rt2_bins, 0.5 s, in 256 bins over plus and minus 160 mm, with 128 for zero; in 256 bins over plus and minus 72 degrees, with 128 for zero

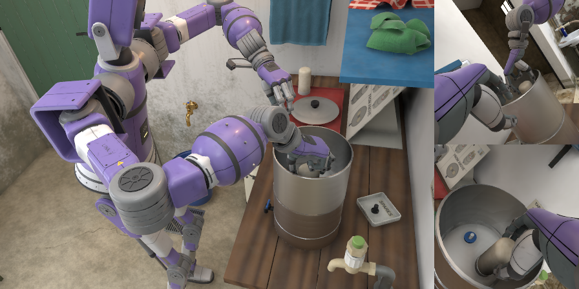R 530 -104 276, 0 0 -100, 89 47 0, 50, tips 16 15 124, 24 80 125, 7 82 125, -10 40 65. L 449 57 334, 31 -41 -86, -53 68 -51, 29, tips 15 -25 124, 24 -69 125, 6 -69 125, -10 -40 66. Base. Camera 538 -721 921, -26 70 -66, 96 25 -12

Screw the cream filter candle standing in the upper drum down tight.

0 128 128 128 128 128 113 175 128 142 126 127 122 128 128 121 127 128 128 127 128 128 128 128 128 128 178 128 128 128 128 128 128 128 128 128 128 128 128 128 128 128
